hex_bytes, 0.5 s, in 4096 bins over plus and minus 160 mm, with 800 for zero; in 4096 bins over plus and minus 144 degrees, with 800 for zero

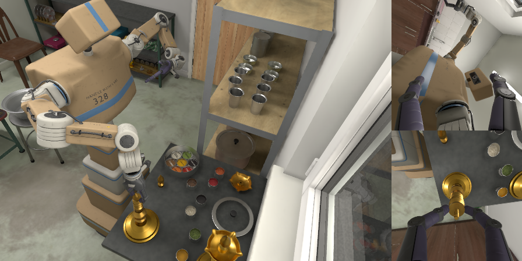R -161 869 500, 0 100 0, 83 0 -56, 25, tips 0 -22 145, 0 20 146. L -163 712 1123, -51 -21 -84, 53 -84 -10, 126, tips 0 75 146, 0 -74 147. Base. Camera 1119, 5 70 71, 100 -7 0

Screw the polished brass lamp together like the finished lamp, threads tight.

7F98047FD801804679C3F8007588348008F584E800800800800800800000800800800800800800800800800
